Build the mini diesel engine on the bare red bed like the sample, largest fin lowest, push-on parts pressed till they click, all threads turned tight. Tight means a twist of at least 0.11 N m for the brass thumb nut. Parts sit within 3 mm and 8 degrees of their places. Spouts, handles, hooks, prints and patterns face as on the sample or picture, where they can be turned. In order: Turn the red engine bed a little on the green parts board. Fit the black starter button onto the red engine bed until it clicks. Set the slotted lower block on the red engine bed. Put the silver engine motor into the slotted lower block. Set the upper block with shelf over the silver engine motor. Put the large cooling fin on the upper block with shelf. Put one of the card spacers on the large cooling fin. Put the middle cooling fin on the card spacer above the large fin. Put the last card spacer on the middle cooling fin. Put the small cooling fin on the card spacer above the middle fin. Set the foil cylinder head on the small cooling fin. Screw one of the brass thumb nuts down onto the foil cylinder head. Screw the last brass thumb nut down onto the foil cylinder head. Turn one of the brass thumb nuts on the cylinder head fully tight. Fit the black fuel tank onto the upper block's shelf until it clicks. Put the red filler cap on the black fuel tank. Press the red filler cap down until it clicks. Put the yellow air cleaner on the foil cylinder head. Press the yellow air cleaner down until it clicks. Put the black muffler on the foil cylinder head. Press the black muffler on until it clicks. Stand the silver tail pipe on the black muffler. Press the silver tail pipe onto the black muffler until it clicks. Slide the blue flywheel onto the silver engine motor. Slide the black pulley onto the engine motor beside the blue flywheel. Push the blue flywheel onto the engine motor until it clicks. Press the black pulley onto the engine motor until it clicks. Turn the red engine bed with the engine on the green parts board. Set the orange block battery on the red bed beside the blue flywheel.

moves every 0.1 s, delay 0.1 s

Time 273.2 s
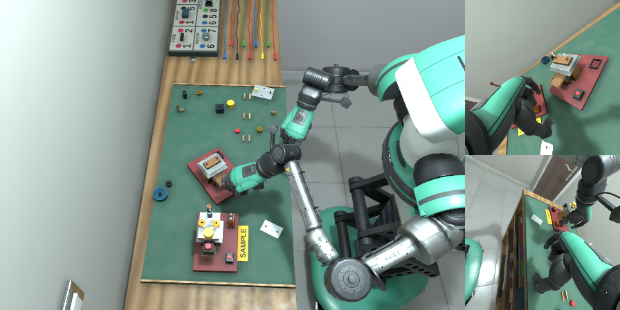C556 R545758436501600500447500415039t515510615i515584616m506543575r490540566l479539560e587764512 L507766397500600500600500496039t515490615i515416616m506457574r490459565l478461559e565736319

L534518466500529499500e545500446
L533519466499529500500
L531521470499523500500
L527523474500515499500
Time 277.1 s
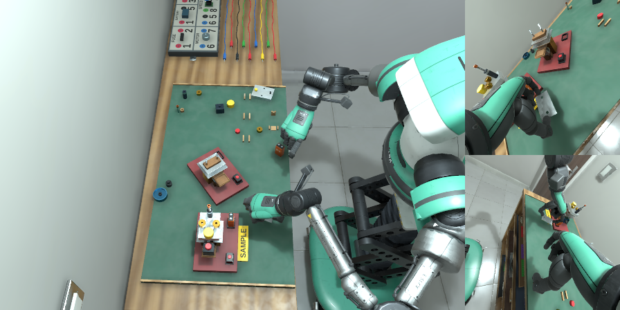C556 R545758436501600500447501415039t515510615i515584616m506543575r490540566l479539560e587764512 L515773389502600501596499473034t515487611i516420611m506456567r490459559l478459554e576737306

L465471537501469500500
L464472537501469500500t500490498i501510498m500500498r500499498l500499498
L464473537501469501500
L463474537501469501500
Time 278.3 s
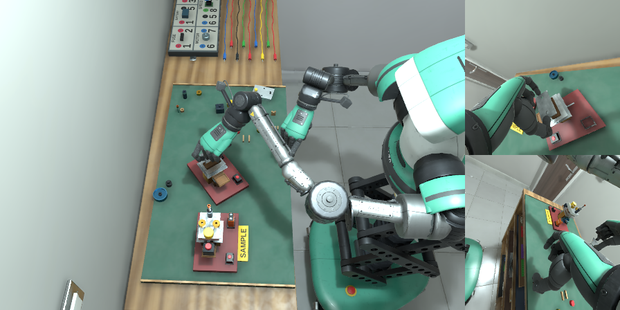C556 R545758436501600500448500415039t515510615i515584616m506543575r490540566l479539560e587765512 L481754424498600504583500556034t515487611i515420611m506455563r490457556l478458552e553723368

hold
hold
hold
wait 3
L500501500500500499500
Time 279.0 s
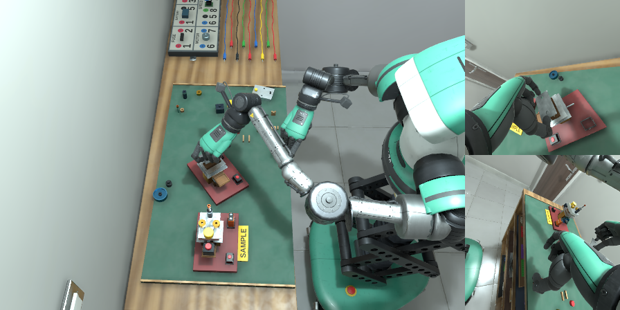C556 R545758436501600500447500415039t515510615i515584616m506543575r490540566l479539560e587765512 L481754423498600504583500556034t515487611i515420611m506455563r490457556l478458552e553723368

L500502500500501498500
L500504500500501498500
L500505500
L500505500
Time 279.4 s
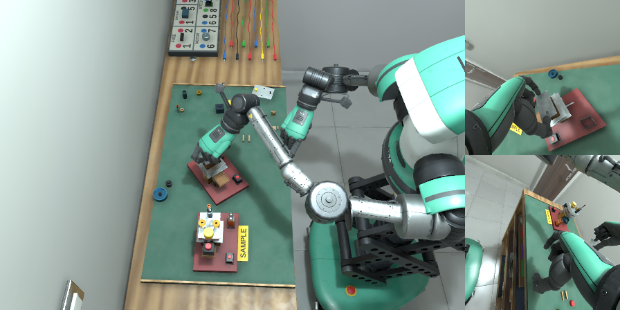C556 R545758436501600500447500415039t515510615i515584616m506543575r490540566l479539560e587765512 L481756423500600504583498555034t515487611i515420611m506455563r490457556l478458552e553724368

L501505500
L501505500
L500505500
L500505499
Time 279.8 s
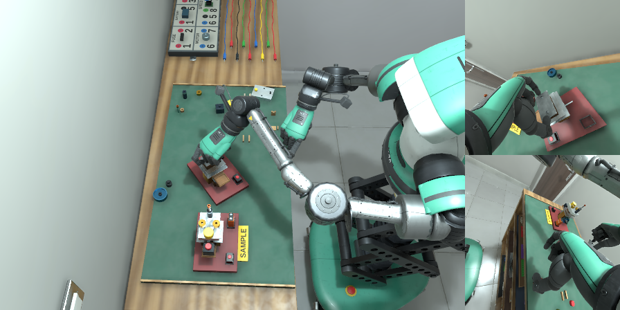C556 R545758436501600500447500415039t515510615i515584616m506543575r490540566l479539560e587765512 L481758424500600504583498555034t515487611i515420611m506455563r490457556l478458552e553725368

L500505499
L500505500
L500505500
L500506500
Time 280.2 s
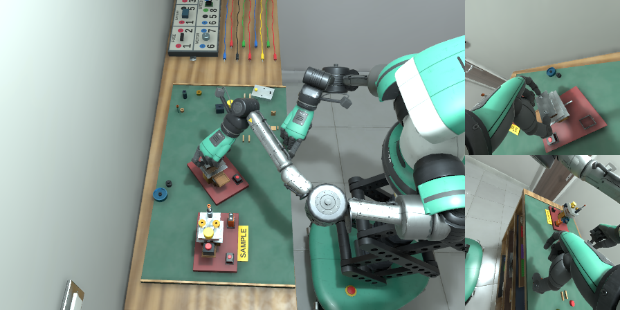C556 R546758436501600500447500415039t515510615i515584616m506543575r490540566l479539560e587765512 L481760423499600504583498555034t515487611i515420611m506455563r490457556l478458552e553726368

L500500500
hold
hold
hold
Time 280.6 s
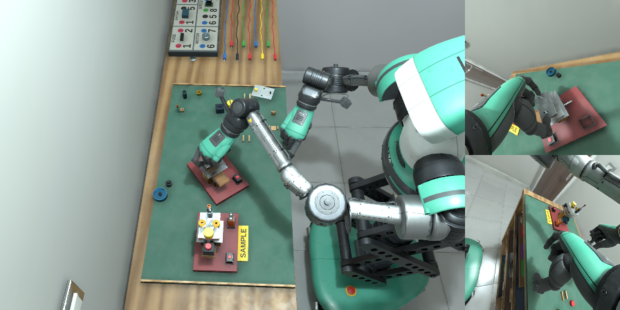C556 R545758436501600500447500415039t515510615i515584616m506543575r490540566l479539560e587765512 L481760424500600504583498555034t515487611i515420611m506455563r490457556l478458552e553726368

hold
hold
hold
L501500500
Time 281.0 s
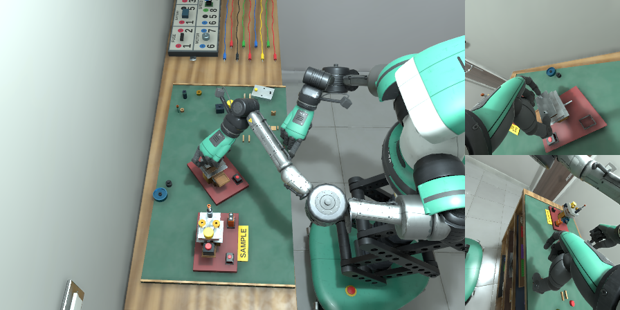C556 R545758436501600500447500415039t515510615i515584616m506543575r490540566l479539560e587765512 L481760423500600504583498555034t515487611i515420611m506455563r490457556l478458552e553726368

L501500499
hold
L499500499
L499500500
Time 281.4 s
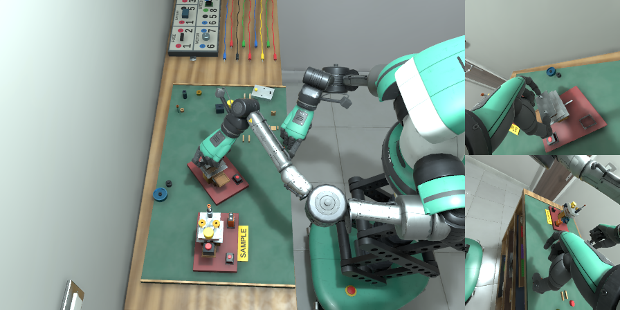C556 R545758436501600500447500415039t515510615i515584616m506543575r490540566l479539560e587765512 L481760423500600504583498555034t515487611i515421611m506455563r490457556l478458552e553726368

L499500501
hold
L500499502t501489498l500500499
L501499501
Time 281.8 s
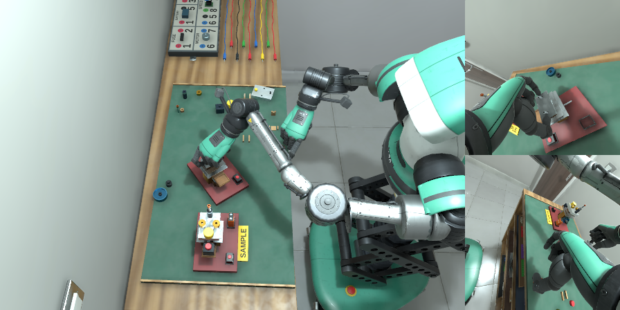C556 R545758436501600500447500415039t515510615i515584616m506543575r490540566l479539560e587765512 L481760424500600504583498555034t515487611i515421611m506455563r490457556l478458551e553726368

L502499501
L502500500
hold
L501500499
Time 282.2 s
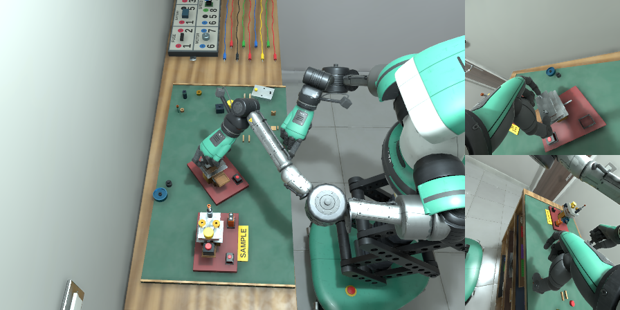C556 R545758436501600500447500415039t515510615i515584616m506543575r490540566l479539560e587765512 L481760424500600504583498555034t515487611i515420612m506455563r490457556l478458551e553726368

L500499498
L500499499
hold
L500500501
hold
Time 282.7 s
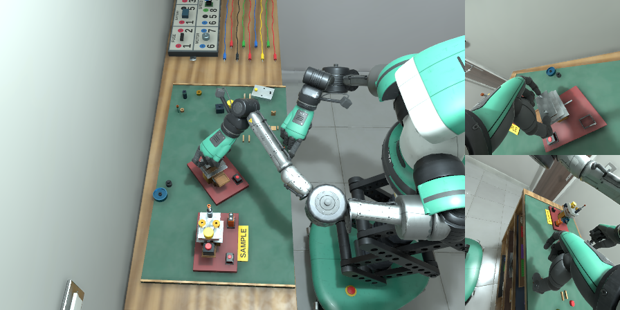C556 R545758436501600500447500415039t515510615i515584616m506543575r490540566l479539560e587765512 L481760423500600504583498555034t515487611i515420612m506455563r490457556l478458551e553726368

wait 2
L500500500
L500502500
L500503500
L500504500
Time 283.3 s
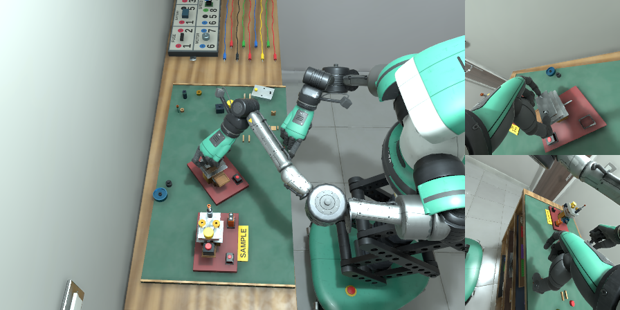C556 R545758436501600500447500415039t515510615i515584616m506543575r490540566l479539560e587765512 L481761424500600504583498555034t515487611i515420612m506455563r490457556l478458551e553727368

L500504500
L500504500
hold
L500501500
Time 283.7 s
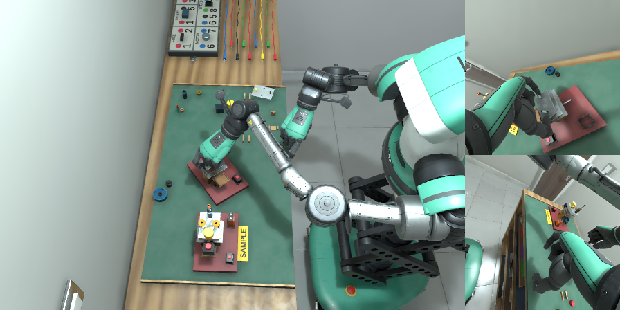C556 R545758436501600500447500415039t515510615i515584616m506543575r490540566l479539560e587765512 L481763424500600504583498555034t515487611i515420612m506455563r490457556l478458551e553727368

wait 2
Lt501492498i501507498
Lt500497500i500503500
L500499500t500501501i500500501
Lt500502503i500499503
Lt500502503i500498503
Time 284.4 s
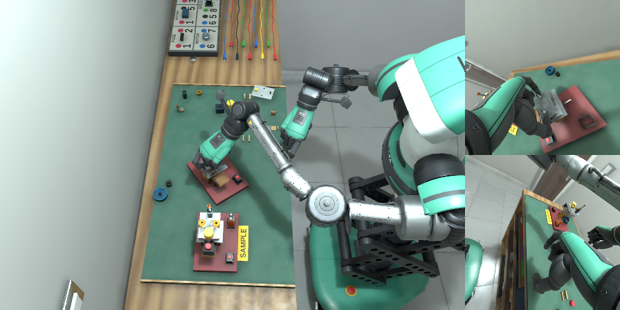C556 R545758436501600500447500415039t515510615i515584616m506543575r490540566l479539560e587765512 L481762424500600504583498555034t515487611i515420612m506455563r490457556l478458551e553727368

hold
Li500499501
L501497500
L501495500
L500492500m500500501r500500501l500500501
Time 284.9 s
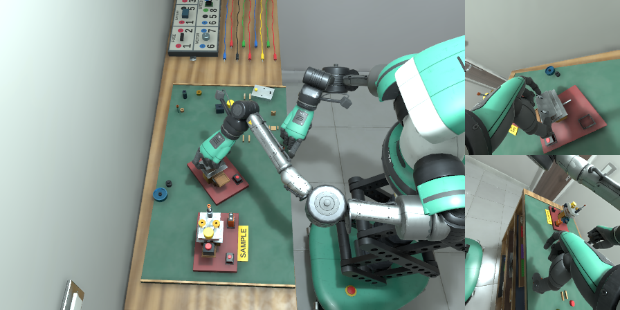C556 R545758436501600500447500415039t515510615i515584616m506543575r490540566l479539560e587765512 L481762424500600504583498555037t515489614i515418615m506455563r490457556l478458551e553727368

L500492499t500501500i500499500m500501505r500502503l501501504
L500494500m500502507r500501503l501501503
Lm500502508r500502506l501502505
Lm500500506l500500503
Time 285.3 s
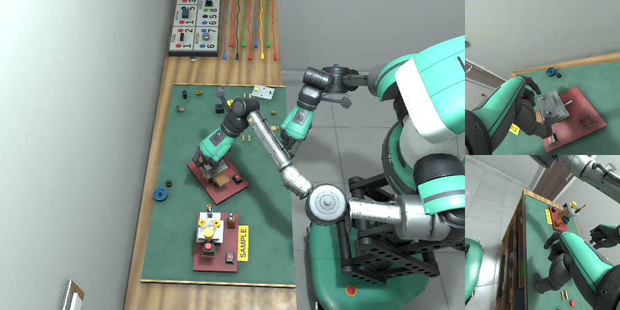C556 R545758436501600500447500415039t515510615i515584616m506543575r490540566l479539560e587765512 L481759424500600504583498555038t515489614i515417615m506457568r490458559l478459554e553726368

Lm500499504r500500504l500500503
Lr500500502l500500502
Lr500500502
Rt500499501i500501501 Lm500500501
Rt500495504i501506505m499501511 Lr500500502l501500501
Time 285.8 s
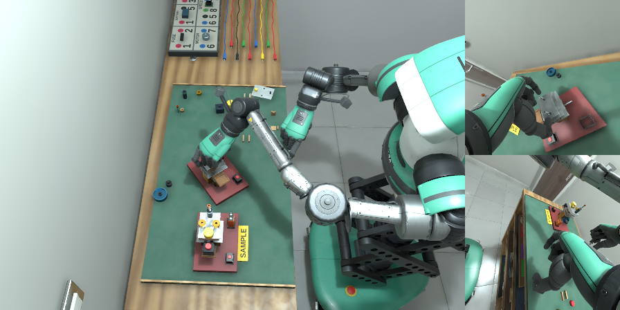C556 R545758436501600500447500415040t515509615i515585617m506543575r490540566l479539560e587765512 L481759424500600504583498555038t515490614i515417615m506456574r490459565l478460558e553726368

Rt502488508i504514508m499513533
Rt500483507i506516507m499542547
Rt499485504i506513503m501555537 Ll500501501
Rt499491500i505506499m501549516
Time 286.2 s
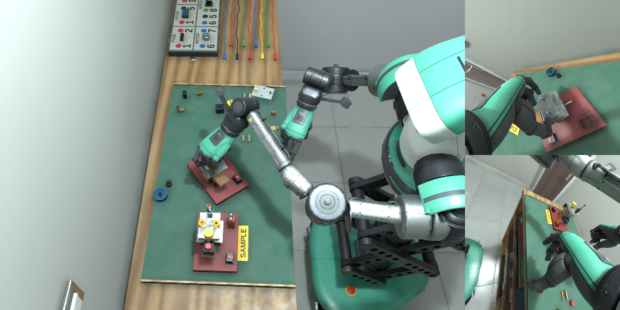C556 R545758436501600500447500415084t516492624i521604625m505579623r490540566l479539560e587765512 L481759424500600504583498555038t515490614i515417615m506457574r490459566l479460559e553726368

Rt500496499m501527502
hold
hold
hold
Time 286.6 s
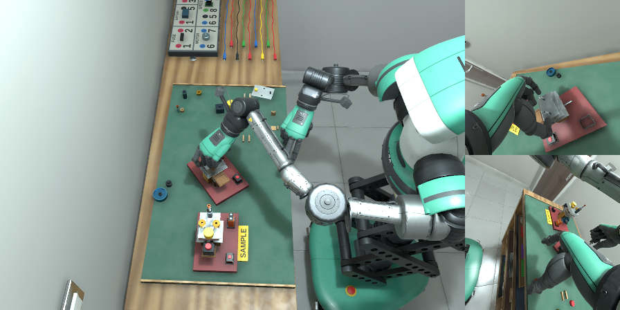C556 R545758436501600500447500415096t515488623i523601626m506606625r490540566l479539560e587765512 L481759424500600504583498555038t515490614i515417615m506457574r490459566l478461560e553726368

hold
R498501509500501500500t500509502i501500500m500497500 L501491499
R495502520500504500500i500498500m500495500 L501482497500501500500
R491503535500511500500m500495500 L504476488499507500500
R489505546500519500500i500500499m500495500 L507477477499515500500
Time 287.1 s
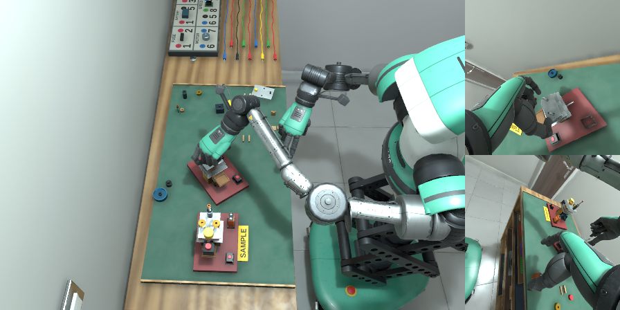C556 R543759443501600499442500419088t516496625i523596627m506601625r490540566l479539560e592764517 L482754422500600503585498552038t515490614i515417615m506457574r490459566l478461560e553724366

R487506552500526501500i501503498m500495500 L510481465499523500500e499500444
R486506554501530501500i501504498e537495522 L511486459498528500500
R485506555501531500500t500501500i500508498m500499500e534496517 L512489457498530500500
R485506555501532500500t500507501i500505499m500497500r500500498l500500499e530497513 L512491459498528499500
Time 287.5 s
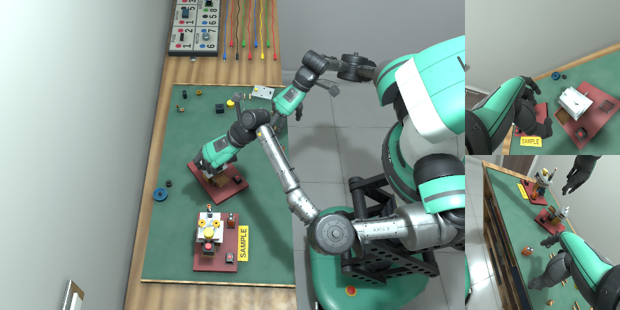C556 R538761466500600499415500448085t515497625i524597627m506597625r490540566l479539560e607762527 L486747406500600501598500518038t515490614i515417615m506457574r490459566l478461560e554725342

R485507556501532501500t500500499i500503498m501500500r500500499l500501500e526497509 L509493467499520499500
R485507556501532501500t500498499l500500501e522499506 L506495477499511500500
R485508556501532500500i500498499m500501500r500500501l500500501e516500504 L504497488
R485509556501532500500i500498500 L502499496500501500500
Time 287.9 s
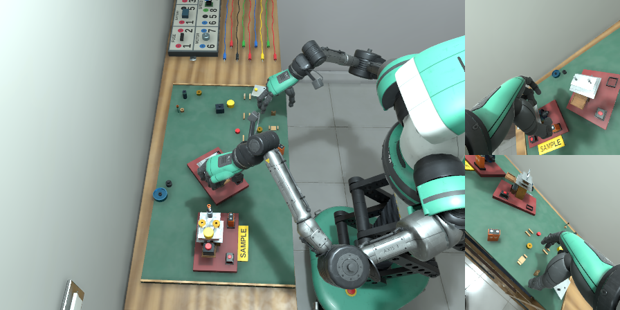C556 R532764488499600499401499490085t515498624i523599625m507597625r490540566l479539560e617762529 L489745396500600499600500498038t515490614i515417615m506457574r490459566l478461560e558726329

R485510556502532500500
R485511556502530500500
R487513550501523500500
R489516542501514500500
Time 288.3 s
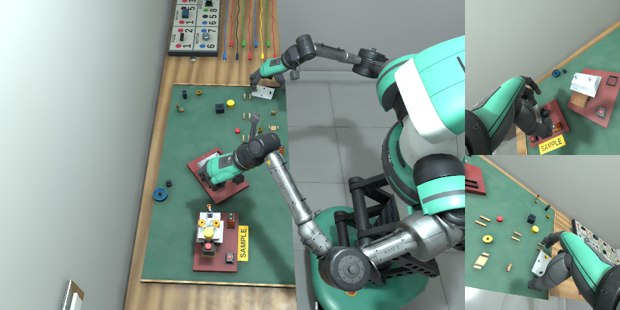C556 R526769511500600500404500529085t515497624i523597626m506597625r490540566l478539560e620762530 L489745396500600500600500498038t515490614i515417615m506457574r490459566l478461560e558727329

R493517526 L500500500
R497516512
R499511502
R500504500
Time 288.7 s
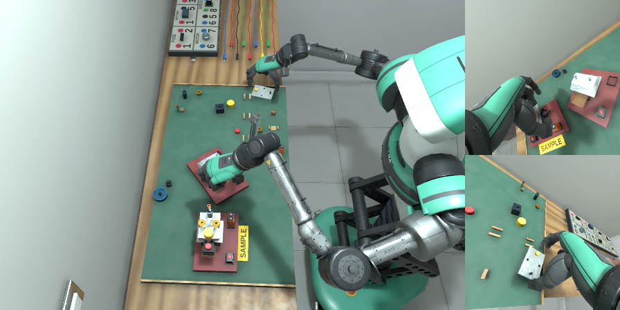C556 R524775518500600501406499534085t515497624i523597626m506597625r490540566l478539560e622763529 L489745396501600500600499498038t515490614i515417615m506457574r490459566l478461560e558727329

hold
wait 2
R500505500
R500510500500501500500
R501514501
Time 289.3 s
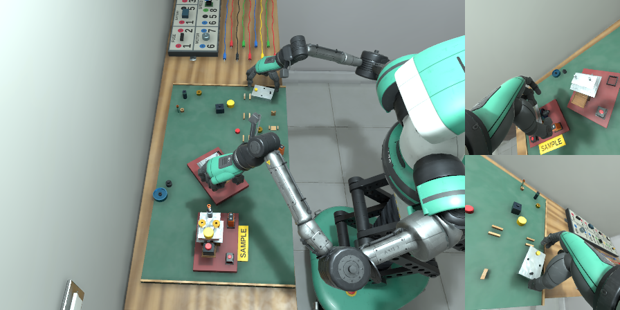C556 R524776518500600501406499534085t515497624i523597626m506597625r490540566l478539560e623764529 L489745396501600500600499498038t515490614i515417615m506457574r490459566l478461560e558727329

R501514501
R500514501
R500511500500500501500
R500507500
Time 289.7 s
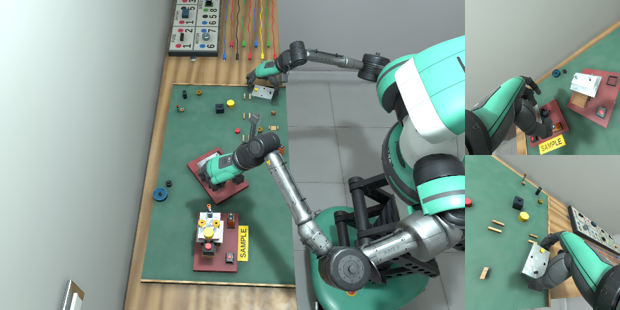C556 R524782518500600501406499535085t515497624i523597626m506597625r490540566l478539560e625766528 L489745396501600500600499498038t515490614i515417615m506457574r490459566l478461560e558727329

hold
hold
hold
Rt500507500i500496499m500495500
hold
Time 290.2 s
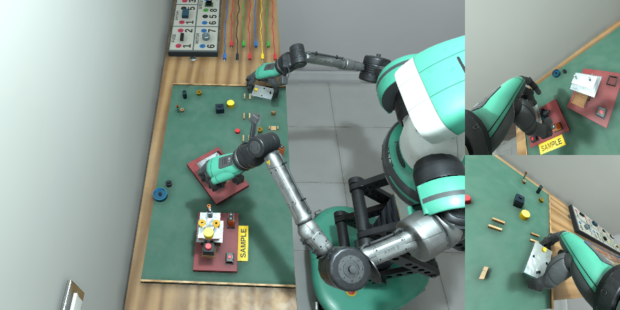C556 R524783518499600501406499535082t515498624i523595626m506596625r490540566l478539560e625766527 L489745396501600500600499498038t515490614i515417615m506457574r490459566l478461560e558727329

Rt500507500i500496500m500495500
Rt500506500i500493500m500495500
Rt499501500m500499500
Rt499503500i500499500
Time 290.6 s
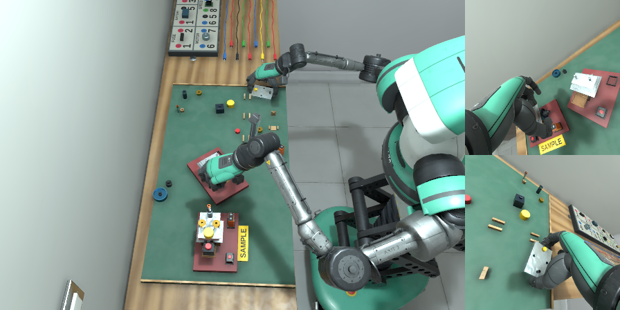C556 R524783518499600501406499535073t515503624i523590625m506591625r490540566l478539560e625766527 L489745396501600500600499498038t515490614i515417615m506457574r490459566l478461560e558727329

Rt500510501i500499501m500498500r500500499l501500499
Rt501515501i500497501m500495500r500500497l501500497
Rt501516500i500493501m500493500
Rr500500497l501500497
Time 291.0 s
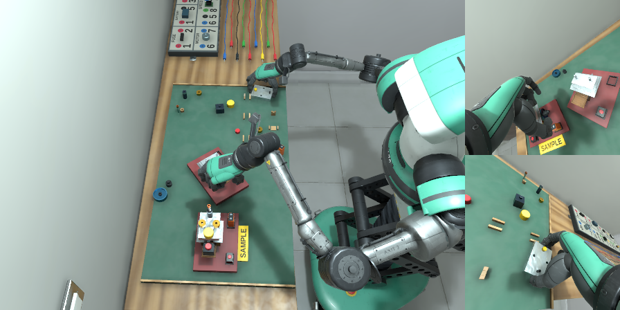C556 R524783518499600501406499535070t515506625i524591626m506592625r490540564l479539558e625766527 L489745396501600500600499498038t515490614i515417615m506457574r490459566l478461560e558727329

Rt501513499r500500497l501500497
hold
Ri499493500r500500497l500500498
Rt501512500m500493499r500501497l500500498
hold
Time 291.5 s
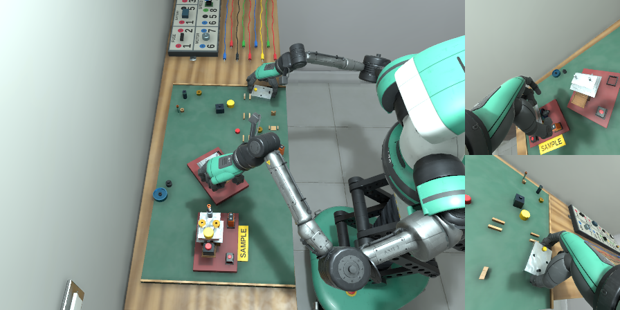C556 R524783518499600501406498535069t515506624i523590626m506591625r490540560l479539554e625766527 L489745396501600500600499498038t515490614i515417615m506457574r490459566l478461560e558727329

R501497499r500501497l500501498 L500497500
R501492499 L500494500
R500485500 L500490500
R500479500t501514500i500494500m500494500r500501499l500501499 L500487500
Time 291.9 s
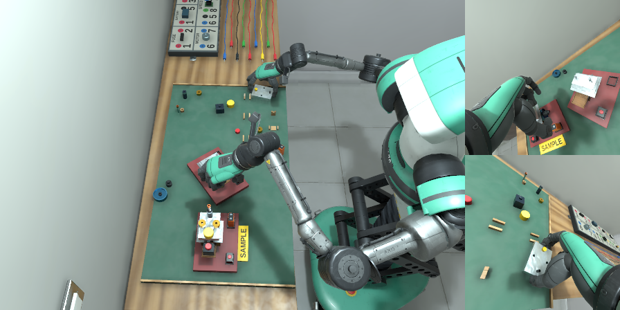C556 R524781518499600501406499535069t516506624i523590626m506591625r490541557l479540552e624765528 L489744396501600500600499498038t515490614i515417615m506457574r490459566l478461560e558726330

R500477500 L500485500
R500479500 L501486500
R500485500r499501499l500501499 L501490500
hold
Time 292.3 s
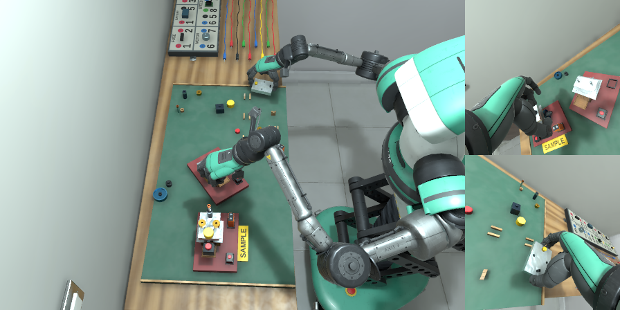C556 R524773518499600501406498535069t516506625i524590625m506591625r490542556l478541551e621763529 L489739396501600500600499498038t515490614i515417615m506457574r490459566l478461560e557723331

hold
hold
hold
B500501500
B504507500
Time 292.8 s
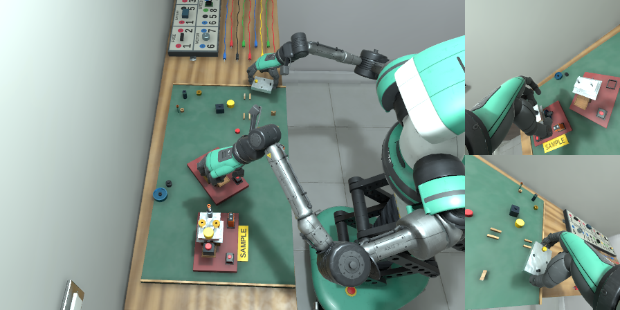C556 R524772518499600501406499535069t516506625i524590625m506591625r490542556l478542551e621763529 L489738396501600500600499498038t515490614i515417615m506457574r490459566l478461560e557723331

B510520500
R499499498 B518534500
B523546500
L497502493501500499500 B526552500
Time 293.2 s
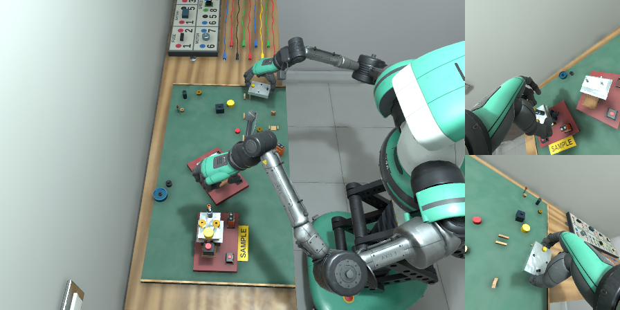C556 R518772507499600501406498535069t516506625i524590625m506591625r490542556l478542551e615763518 L483738385500600499600500498038t515490614i515417615m506457574r490459566l478461560e551723319

B526553500
B525548500
B520539500
B514526500
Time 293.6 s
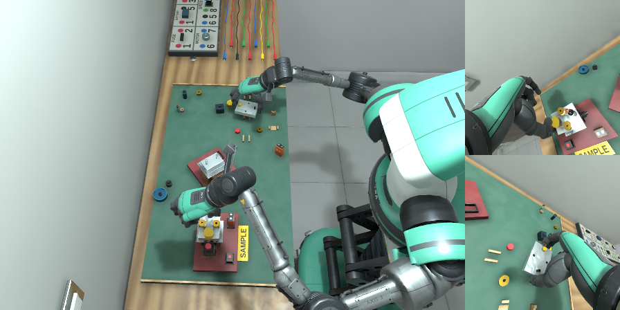C556 R507772486499600501406499535069t516506625i524590625m506591625r490542556l478542551e604763498 L472738363501600500600499498038t515490614i515417615m506457574r490459566l478461560e540723299

R502500503499500500500t500513500r500501500 B506512500
R503500504
hold
hold
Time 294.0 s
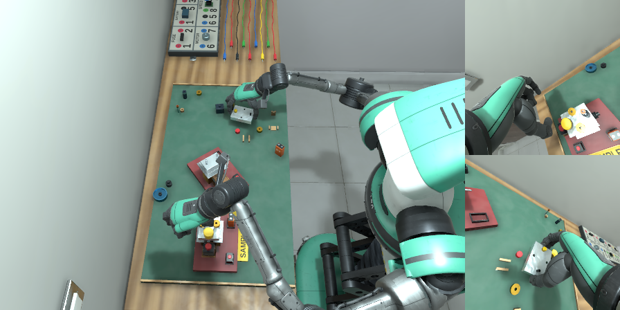C556 R506772484499600500406499535069t516506625i524590625m506591625r490543556l478542551e603763495 L471738362501600500600499498038t515490614i515417615m506457574r490459566l478461560e539723296

hold
hold
hold
hold
